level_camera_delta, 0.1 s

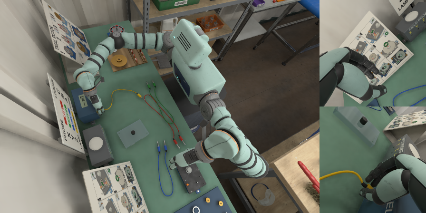R -243 810 360, 0 100 0, 43 0 -90, 14, tips 15 27 104, 18 53 105, 3 54 105. L 128 569 67, 0 100 0, 90 0 43, 23, tips 13 -21 105, 18 -57 105, 4 -57 105. Base. Camera 859, 9 90 43, 99 -10 0

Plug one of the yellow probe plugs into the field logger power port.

R510483504500495500513t497492501i500505500m500503500 L500500500500500500501t500500500i500500500m500500500
